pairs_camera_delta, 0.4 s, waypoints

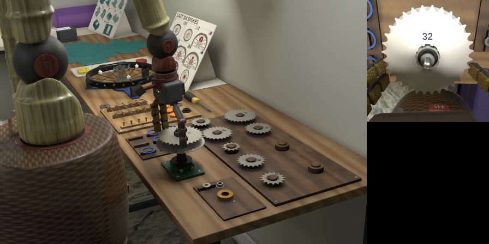R -32 47 1411, 9 91 40, 45 32 -83, 130. Camera 1487, -6 -92 -38

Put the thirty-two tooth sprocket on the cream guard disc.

position x=+0 y=+10 z=+3 rotation rx=+0.0 ry=-0.1 rz=-0.1 grip=-7
